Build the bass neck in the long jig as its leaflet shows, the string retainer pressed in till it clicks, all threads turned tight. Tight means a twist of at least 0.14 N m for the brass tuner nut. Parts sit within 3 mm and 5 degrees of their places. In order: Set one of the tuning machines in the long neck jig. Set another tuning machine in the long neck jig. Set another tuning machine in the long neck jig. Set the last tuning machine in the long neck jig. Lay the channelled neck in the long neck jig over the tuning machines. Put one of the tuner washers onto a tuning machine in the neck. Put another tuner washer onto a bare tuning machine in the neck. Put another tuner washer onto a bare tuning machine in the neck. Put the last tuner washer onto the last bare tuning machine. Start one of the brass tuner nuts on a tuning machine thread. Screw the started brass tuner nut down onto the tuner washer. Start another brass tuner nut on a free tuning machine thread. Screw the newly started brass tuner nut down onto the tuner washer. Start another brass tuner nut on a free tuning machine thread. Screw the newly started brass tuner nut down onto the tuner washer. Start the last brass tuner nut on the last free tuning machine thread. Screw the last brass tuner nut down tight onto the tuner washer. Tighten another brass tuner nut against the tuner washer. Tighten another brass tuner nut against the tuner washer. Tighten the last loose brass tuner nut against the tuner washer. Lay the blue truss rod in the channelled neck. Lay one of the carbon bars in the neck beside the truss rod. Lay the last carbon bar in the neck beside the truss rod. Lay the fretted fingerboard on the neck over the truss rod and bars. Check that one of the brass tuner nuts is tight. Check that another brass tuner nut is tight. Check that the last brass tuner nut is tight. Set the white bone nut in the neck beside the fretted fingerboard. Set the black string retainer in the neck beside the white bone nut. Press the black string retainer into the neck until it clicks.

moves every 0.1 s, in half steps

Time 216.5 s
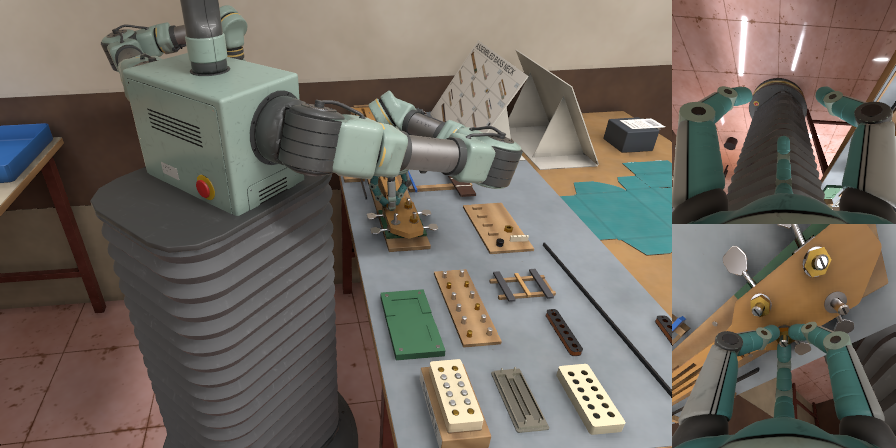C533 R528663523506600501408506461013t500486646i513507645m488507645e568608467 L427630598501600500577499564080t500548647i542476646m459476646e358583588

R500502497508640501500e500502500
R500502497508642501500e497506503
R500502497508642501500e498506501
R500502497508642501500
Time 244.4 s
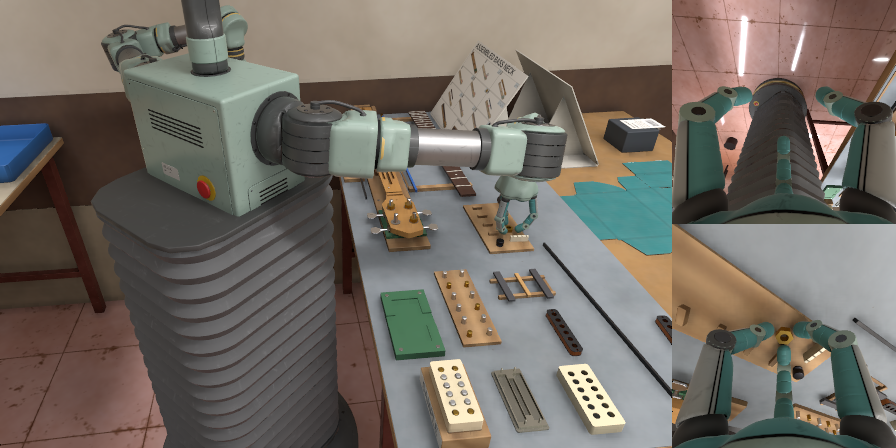C533 R598671507500600500518500402026t500478646i518510647m482511647e576592442 L427630598501600500577499564080t500548647i542476646m459476646e357583588

Rt500503500i496498500m504498500
Rt500504500i495497500m505497500
Rt500504501i495497500
Rt500504501i495497500m505497500
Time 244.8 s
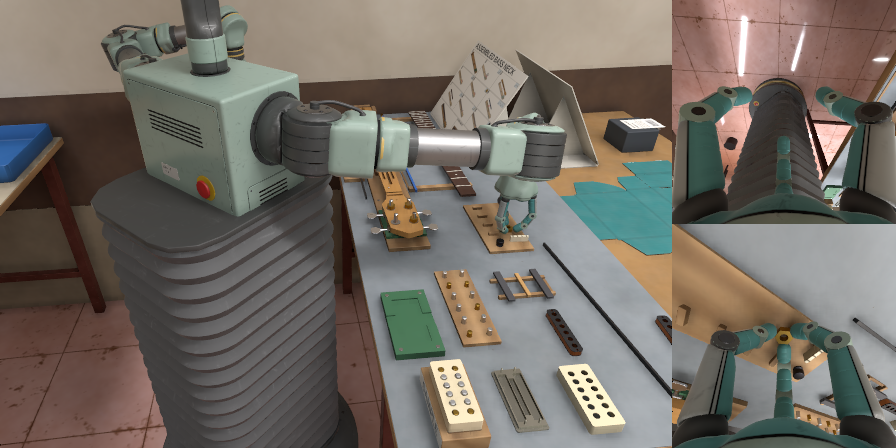C533 R598671507500600500518500402018t500482647i515508647m485509647e576592442 L427630598501600500577499564080t500548647i542476646m459476646e358583588

Rt500505500i495497500m505497500
Rt500503498i497498498m503498498
Rt500507496i490494494m509494494
Rt500512494i484491490m515491490
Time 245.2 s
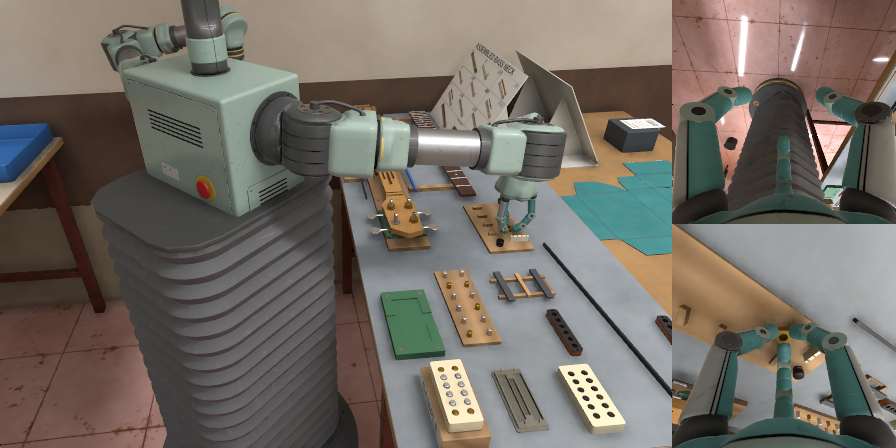C533 R598671507500600500518500402015t500484647i513507647m487508647e576592442 L427630598501600500577499564080t500548647i542476646m459476646e358583588

Rt500513494i483491490m517490490
Rt500513494m516491491
hold
hold
R497490497
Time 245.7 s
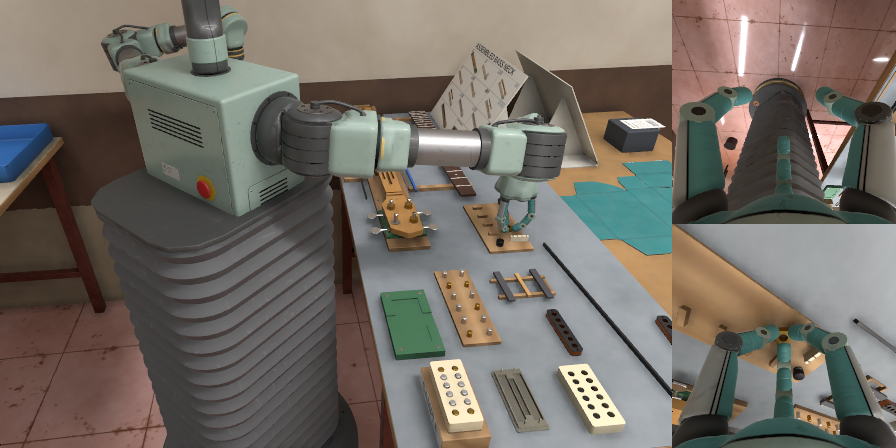C533 R598671507500600500518500402013t500485646i512507646m487507646e576592442 L427630598501600500577499564080t500548647i542476646m459476646e357583588

R495480497500498500500
R476464497500482500500
R452452497500462500500
R414446496500430500500
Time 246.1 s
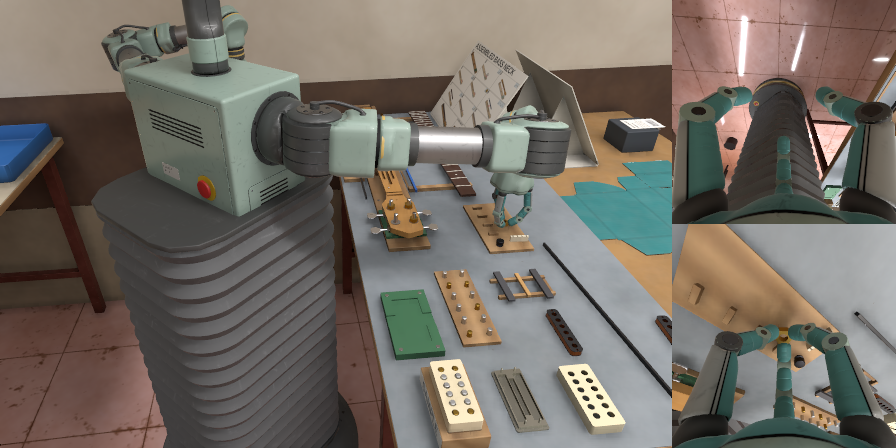C533 R595667507500600500526500404013t500485646i512507646m487507646e576589440 L427630598501600500577500564080t500548647i542476646m459476646e357583588

R384446496500406500500
R360450495500388500500
R353456494500382500500
R352460495500380500500
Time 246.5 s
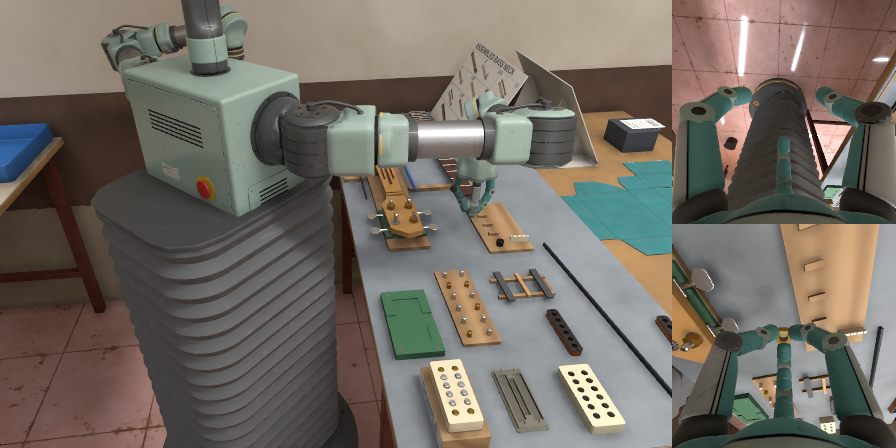C533 R570658506501600501582500442013t500485646i512507646m487507646e577583437 L427630598501600500577499564080t500548647i542476646m459476646e357583588

R352466495498380501500
R352470495498380501500
R353474494498382501500
R364482494500390500500
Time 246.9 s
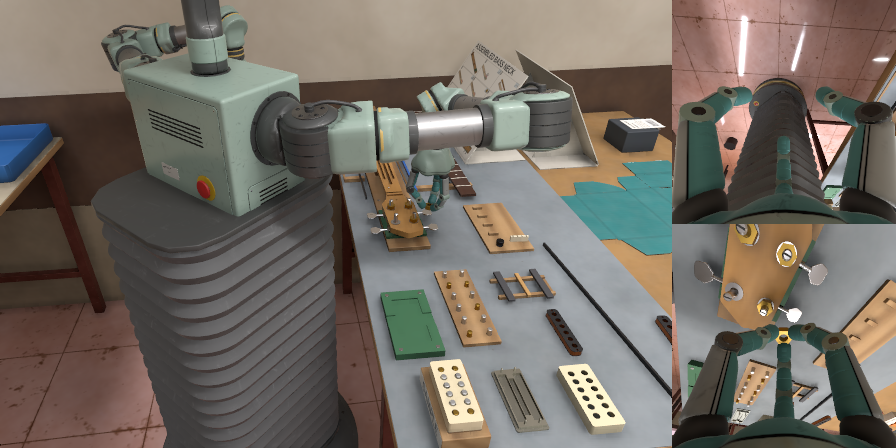C533 R545653505501600501600499510013t500485646i512507646m487507646e576579443 L427630598501600500577500564080t500548647i542476646m459476646e358583588

R381490495500404500500
R417506496498432501500
R449514497498460501500
R478514496
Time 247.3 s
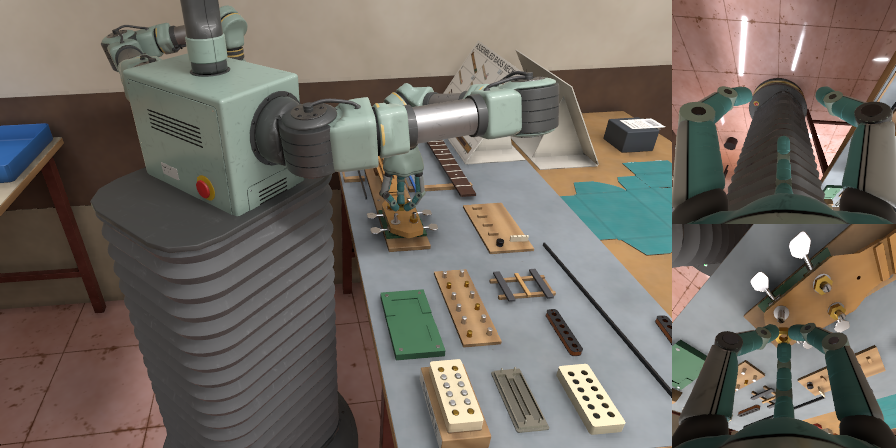C533 R532654505501600500589499546013t500485646i512507646m487507646e575577453 L427630598501600500577499564080t500548647i542476646m459476646e358583588

R492508497501494502500
hold
R500498497
hold
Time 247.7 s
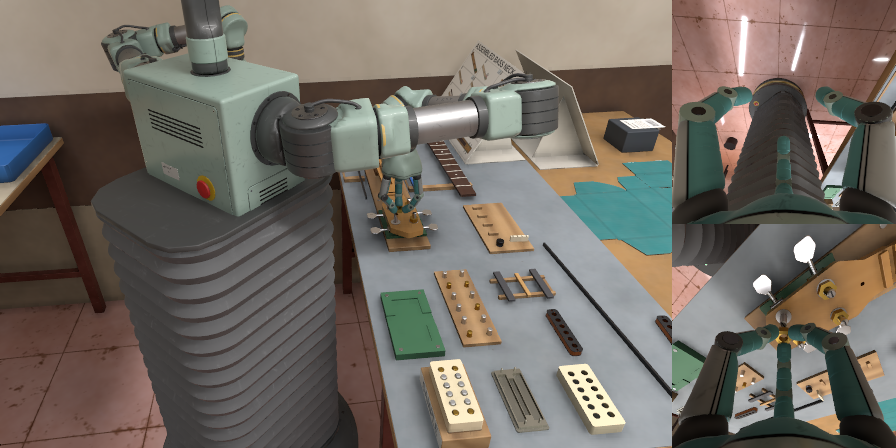C533 R531655505500600501587499549013t500485646i512507646m487507646e575578454 L427630598501600500577499564080t500548647i542476646m459476646e357583588

hold
hold
R502498499
R503498497
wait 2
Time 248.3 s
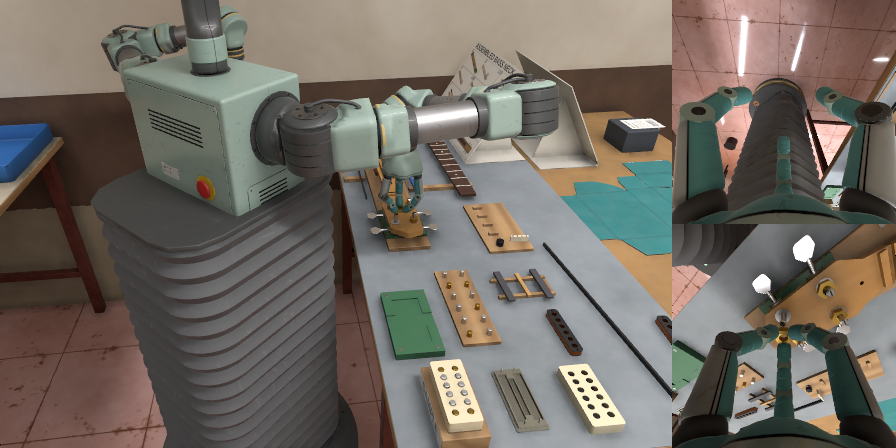C533 R531655505500600501588500548013t500485646i512507646m487507646e575578453 L427630598501600500577499564080t500548647i542476646m459476646e357583588

hold
R493502501500496500500
R487506503500494500500
R486510505500492500500
R490512501
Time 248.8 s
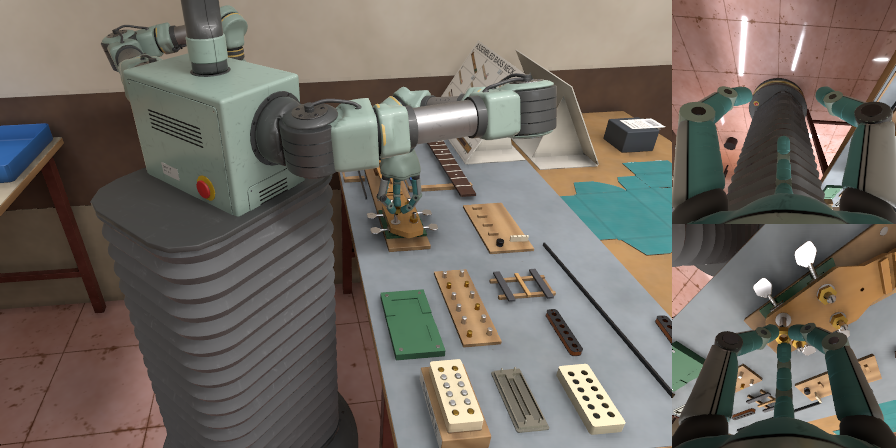C533 R530656506500600501586500550013t500485646i512507646m487507646e575578455 L427630598501600500577499564080t500548647i542476646m459476646e357583588

R496514498
R499516496
R500520497
R500524497
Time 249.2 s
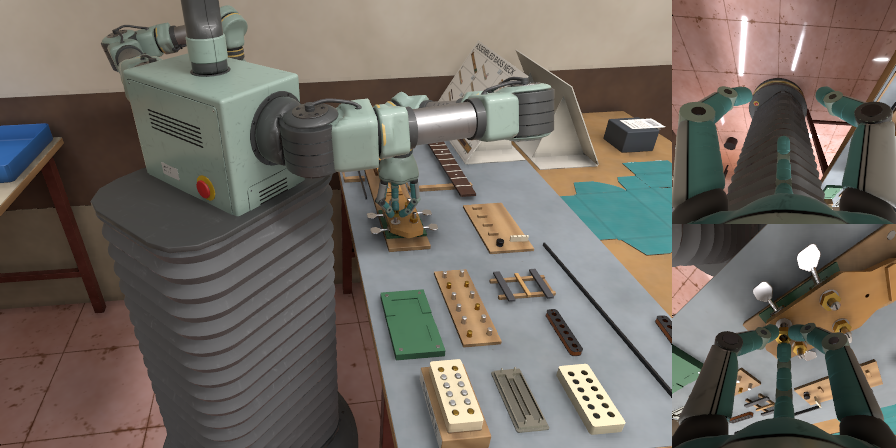C533 R529658506500600501586500552013t500485646i512507646m487507646e575580456 L427630598501600500577499564080t500548647i542476646m459476646e357583588

R499524498
R499520498
hold
hold
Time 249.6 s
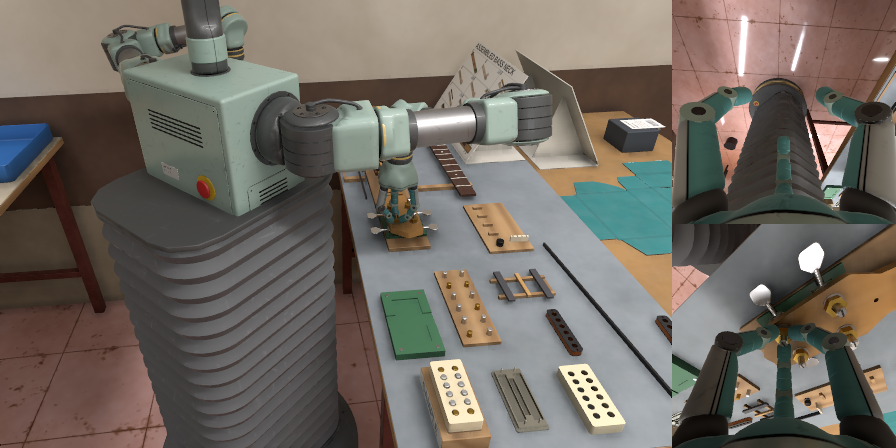C533 R529663506500600501586500552013t500485646i512507646m487508646e575583457 L427630598501600500577499564080t500548647i542476646m459476646e357583588

hold
R500502497500514497500t500511494i485491491m514492492
R497504497500532494500t500510495i487492492m513493493
R497504497502572490500i487493493
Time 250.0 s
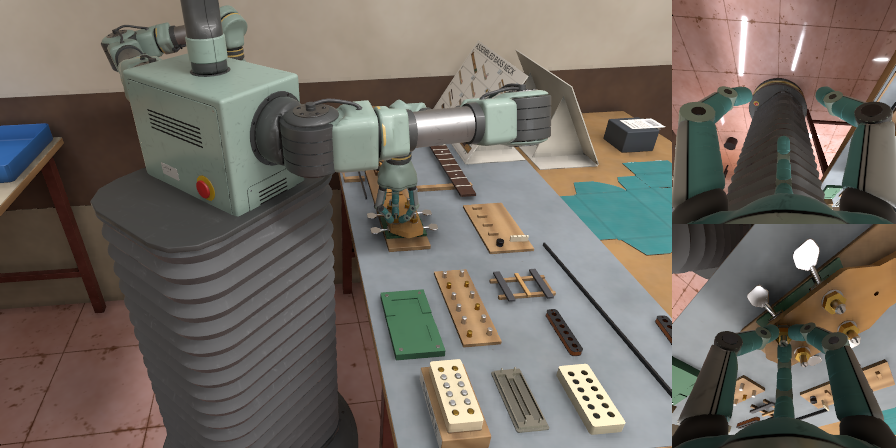C533 R529663506502600501591498542013t500485646i512507646m487508646e575583457 L427630598501600500577499564080t500548647i542476646m459476646e358583588

R497504497505608490500i486492492m514492492
R497504497506634495500t500511495i484491491m515490491
R500504497509644498500t500512494i483491490
R500504497508646501500m516489490
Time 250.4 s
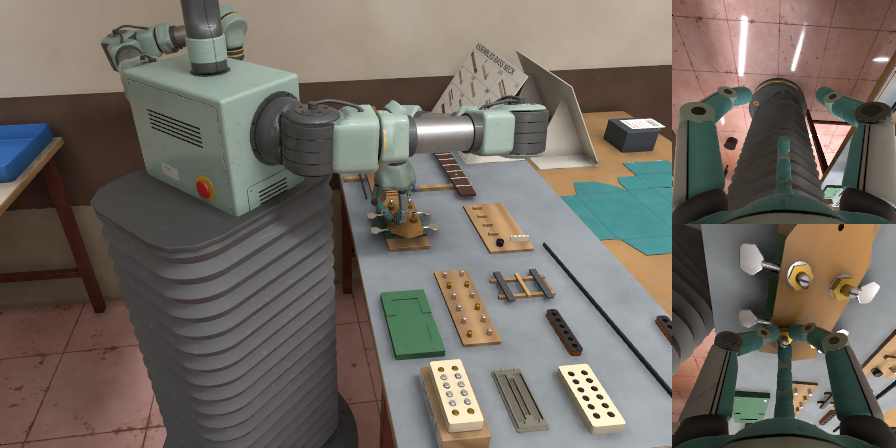C533 R529663506506600501598494479013t500485646i512507646m488508646e574589458 L427630598501600500577499564080t500548647i542476646m459476646e358583588

R500504497508648501500
R500504497508648501500i482490489
R500502497508648501500t500512494m517489490
R500502497508646501500t500513494
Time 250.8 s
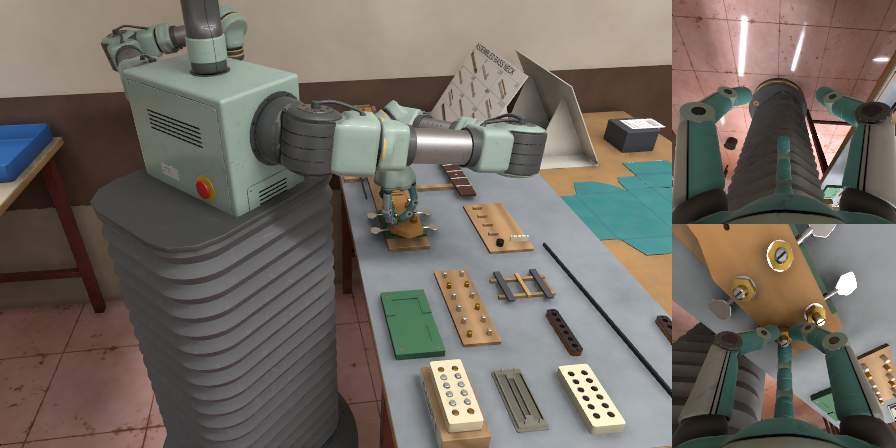C533 R529663506506600500548497412013t500485646i513507646m488508646e574597455 L427630598501600500577499564080t500548647i542476646m459476646e358583588

R500504497508646501500i481490489e489560488
R500504497508648501500
R500504497510648499500
R500504497510648499500
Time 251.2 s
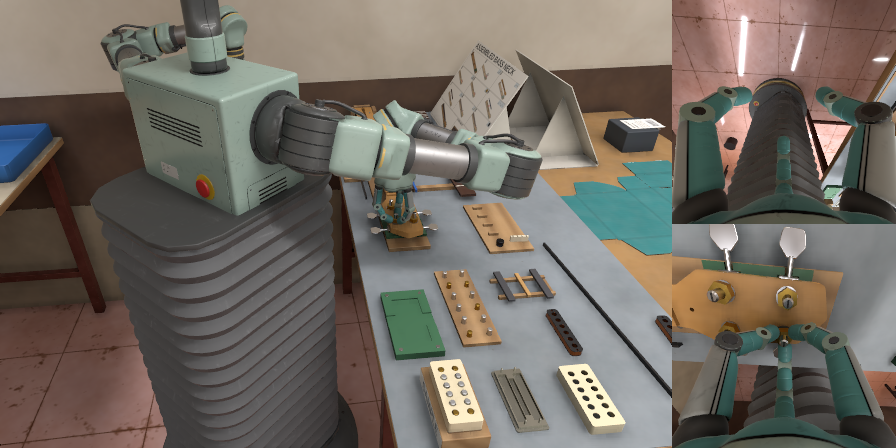C533 R529663506506600501455503411013t500485646i513507646m488508646e572606453 L427630598501600500577499564080t500548647i542476646m459476646e358583588

R500504497510646499500t500512494i482491489m515489490
R500504497508646501500
R500504497510646502500t500512494i483492490m514490491
R500504497510646502500t500513494i482492490m515490491e486538496
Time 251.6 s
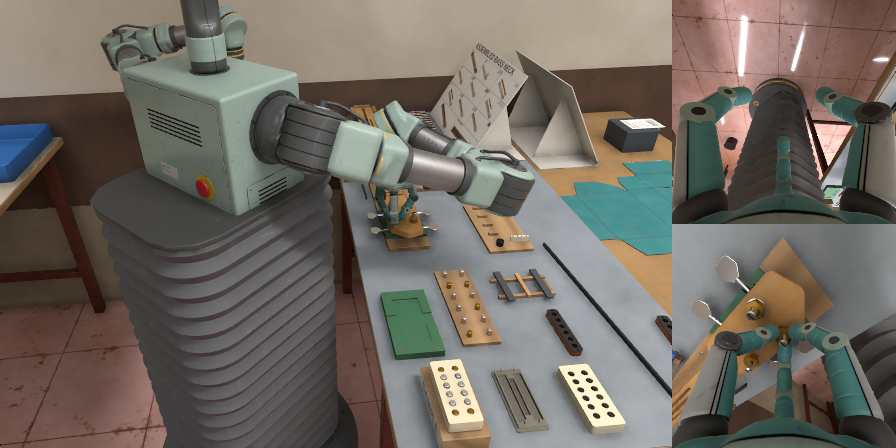C533 R529663506506600501403506475013t500485646i513507646m488508646e570615452 L427630598501600500577499564080t500548647i542476646m459476646e358583588

R500504497508644501500t500514493i480491488m517489490e493522498
R500504497508642501500t500515493e496510501
R500502497508640501500e497508500
R500504497508640501500e497506500
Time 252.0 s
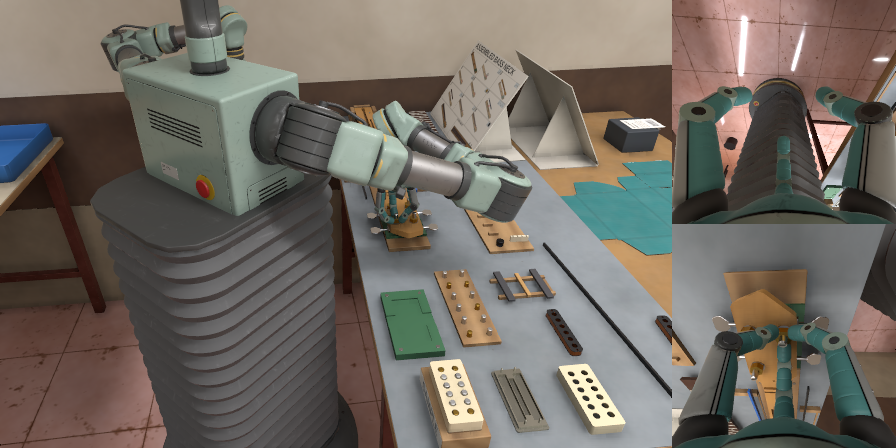C533 R529663506506600501416505554013t500485646i512507646m488507646e569617452 L427630598501600500577499564080t500548647i542476646m459476646e358583588

R502504496508638501500t500513493i482492490m516490490
R502502496506608500500t500506497i492496496m508495496
R500502497504564502500t500499500i501500500m501500500e496510498
R500500497t500498500i501500500m499501500
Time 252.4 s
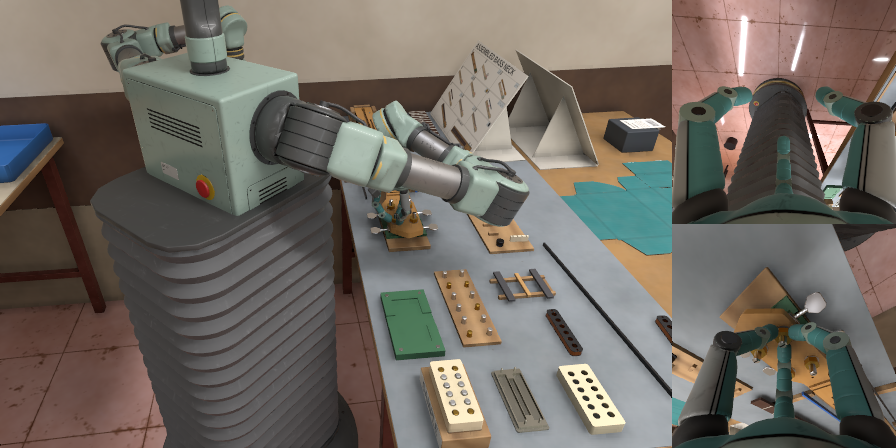C533 R529663506506600501458502591015t500484646i513507646m487508646e568619452 L427630598501600500577499564080t500548647i542476646m459476646e358583588

R502502496500506500500t500497500i502501500m498501500
Rt500497500i502502500m497501500
R500498497
Ri502501500
hold
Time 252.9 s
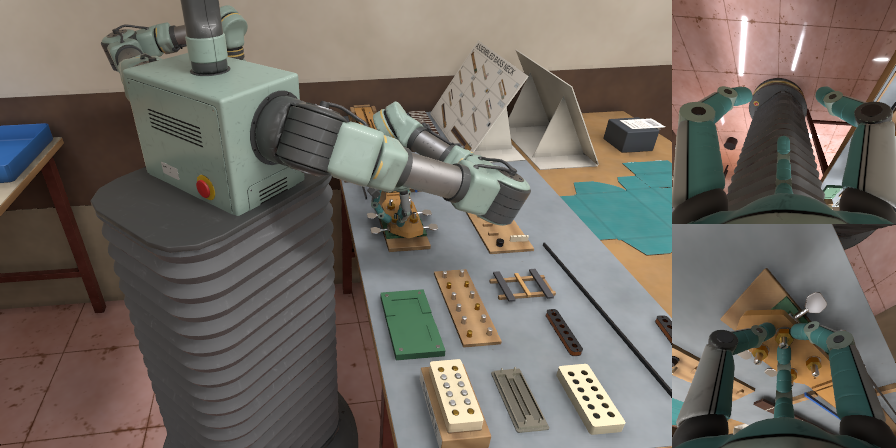C533 R529663506506600500460502592022t500480646i515509646m484510646e568619452 L427630598501600500577499564080t500548647i542476646m459476646e357583588

Ri502501500m499501500
R500496497500496500500t500499500
R500490497500480500500m499501500e510476502
R500486497497456500500m499500500e514462507
R500486497496418501500m499500500
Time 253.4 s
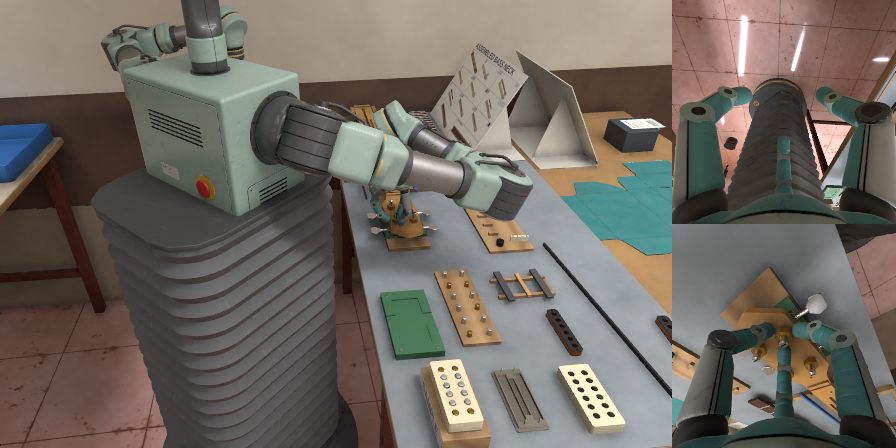C533 R529663506506600501455502589025t500479646i518510646m483510647e570616453 L427630598501600500577499564080t500548647i542476646m459476646e357583588

R500488497493388501500
R500492497492368499500
R500494497493362498500
R499498498492360499500i501501501
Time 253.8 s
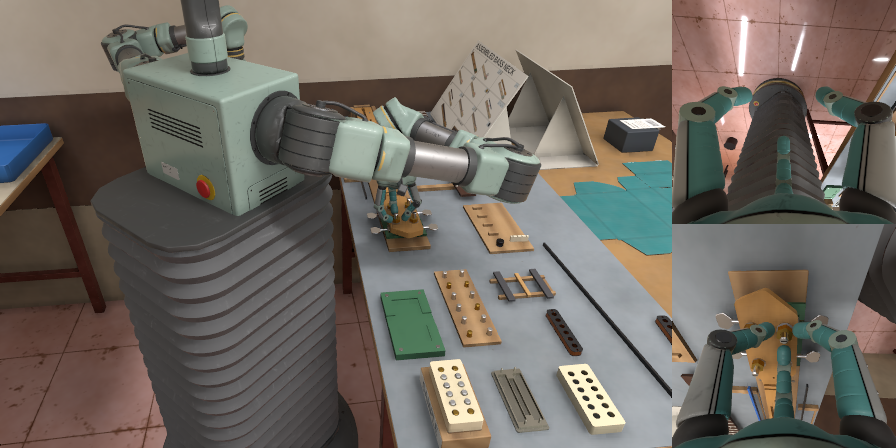C533 R529661506506600501406506534025t500479646i518510646m482510647e572607454 L427630598501600500577499564080t500548647i542476646m459476646e357583588

R499498498492360499500
R500498497492360499500
R500496497492360499500
R500498497492362499500
